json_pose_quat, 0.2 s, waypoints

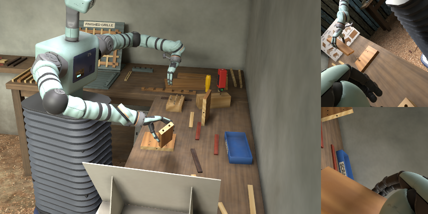R 591 -143 149, 63 5 -78, 52 71 47, 60, tips 12 1 105, 18 73 105, 4 74 105. L 388 415 162, 0 -2 -100, -17 98 -2, 19, tips 13 -23 105, 17 -55 106, 4 -55 105. Base. Camera 1110 -1415 893, -36 84 -41, 92 40 2
{"right": {"position": [0.591, -0.143, 0.149], "rotation": [0.298, 0.348, 0.876, 0.148], "gripper": 0.060, "thumb": [0.012, 0.001, 0.105], "index": [0.018, 0.073, 0.105], "middle": [0.004, 0.074, 0.105]}, "left": {"position": [0.388, 0.415, 0.162], "rotation": [0.001, -0.086, 0.996, -0.010], "gripper": 0.019, "thumb": [0.013, -0.023, 0.105], "index": [0.017, -0.055, 0.106], "middle": [0.004, -0.055, 0.105]}, "base": [0.000, 0.000, 0.000]}

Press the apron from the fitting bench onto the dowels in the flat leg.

{"right": {"position": [0.583, -0.123, 0.155], "rotation": [0.339, 0.281, 0.887, 0.140], "gripper": 0.045, "thumb": [0.013, 0.022, 0.104], "index": [0.018, 0.061, 0.104], "middle": [0.004, 0.066, 0.104]}, "left": {"position": [0.388, 0.416, 0.162], "gripper": 0.018, "thumb": [0.013, -0.024, 0.105], "index": [0.017, -0.055, 0.105], "middle": [0.004, -0.054, 0.106]}}
